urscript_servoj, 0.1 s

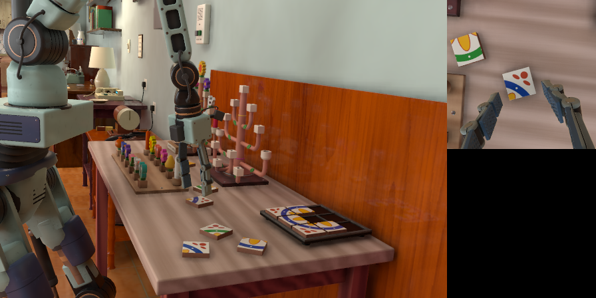R joints 7 35 14 133 -9 5 -35, 405 76 58, 12 13 -98, 75 -66 0, 70. Torso joints 391. Camera 569 -1005 379, -9 98 -20, 99 10 6
servoj([0.1137, 0.6061, 0.2473, 2.3188, -0.1632, 0.0954, -0.6029])
rq_move(126)
set_torso([0.391])

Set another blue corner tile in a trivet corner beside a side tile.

servoj([0.1000, 0.6330, 0.2334, 2.3106, -0.1696, 0.0849, -0.6054])
